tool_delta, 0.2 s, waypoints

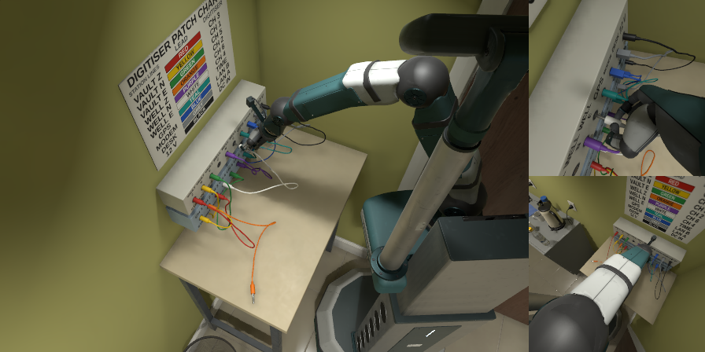R -100 924 741, -75 62 -24, 35 68 65, 2, tips 17 34 107, 18 57 109, 7 45 62. Base. Camera 2004, -3 82 57, 100 4 0

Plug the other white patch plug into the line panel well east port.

R505499501504512502498t502519489i504482488m500500500
